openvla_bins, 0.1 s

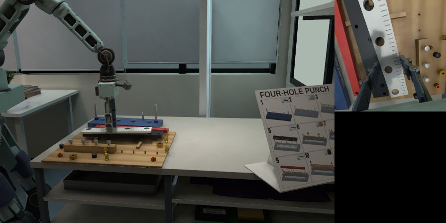R -226 58 1237, 3 97 24, -4 24 -97, 55. Base. Camera 439, -2 -97 -25

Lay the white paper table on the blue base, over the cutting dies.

128 114 144 125 132 131 84 128 128 128
